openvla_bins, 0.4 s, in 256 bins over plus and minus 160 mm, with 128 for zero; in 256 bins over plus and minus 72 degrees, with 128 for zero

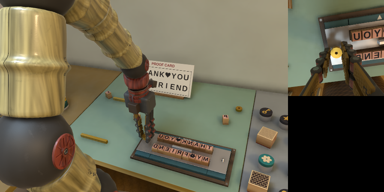R 4 134 882, 12 82 57, 85 21 -48, 23. Base. Camera 675, -11 -81 -57

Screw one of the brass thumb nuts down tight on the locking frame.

129 133 131 128 128 128 34 128 128 128
